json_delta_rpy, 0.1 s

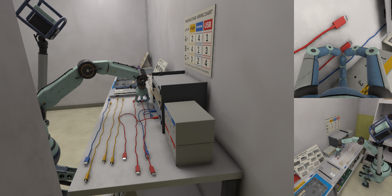R 603 313 15, 0 50 -86, 86 44 25, 11, tips 0 -15 131, 11 7 131, -12 7 131. Base. Camera 536 -974 448, 8 95 -31, 99 -10 -6

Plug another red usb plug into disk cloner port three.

{"arm": {"position": {"x": -0.4, "y": 0.5, "z": -2.2}, "grip": 0.05, "thumb": {"thumb_x": 0.0, "thumb_y": -4.0, "thumb_z": 3.0}, "index": {"index_x": 5.6, "index_y": 3.8, "index_z": 5.0}, "middle": {"middle_x": -5.7, "middle_y": 3.6, "middle_z": 5.0}}}
